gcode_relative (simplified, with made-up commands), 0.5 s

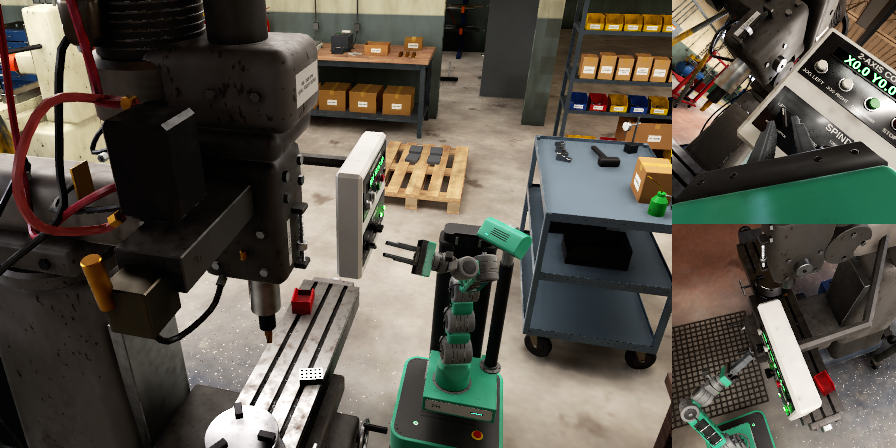R 370 -239 411, 28 -91 31, -61 8 79, 27. Camera 1827 -1 1321, -84 -24 -49, -26 96 -2

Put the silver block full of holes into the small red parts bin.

G91 G1 X-0.6 Y0.8 Z0.2
